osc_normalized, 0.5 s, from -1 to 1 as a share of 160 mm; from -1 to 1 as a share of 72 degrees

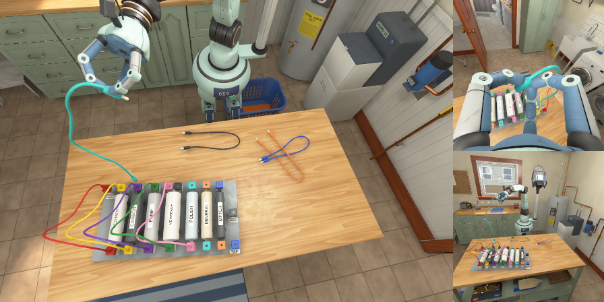R 566 -357 604, 83 -45 -32, -54 -77 -33, 9, tips 0 -15 133, 8 8 132, -5 9 131. Base. Camera 884 -197 937, -42 12 -90, 19 98 4

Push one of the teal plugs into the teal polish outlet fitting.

[0.022, 0.036, 0.216, 0.011, -0.047, -0.056, 1.00, 0.000, 0.000, 0.000, 0.000, 0.000, 0.000, 0.000, 0.000, 0.000, 0.000, 0.000, 0.000]
